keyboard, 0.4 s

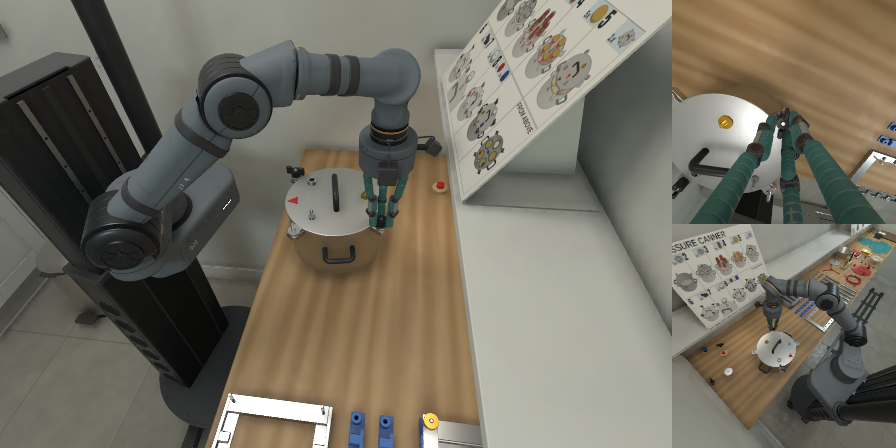R 73 546 548, -1 100 1, 82 1 -57, 24. Base. Camera 712, -3 72 70, 100 4 0

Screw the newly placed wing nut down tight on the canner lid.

> w1 e44 x2
